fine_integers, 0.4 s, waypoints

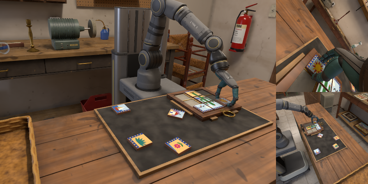R 493 68 44, 0 -11 -99, 100 0 0, 48, tips 12 8 104, 17 68 105, 3 68 105. Base. Camera 928 -573 372, -79 46 -41, 49 87 5
49318,6795,4376,21704,21595,-1168,4762,1219,785,10433,1704,6776,10540,309,6839,10514,0,0,0

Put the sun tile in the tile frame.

49324,6877,4312,21602,21489,-1351,4995,1219,686,10433,1693,6943,10543,301,7007,10526,22,16,-2
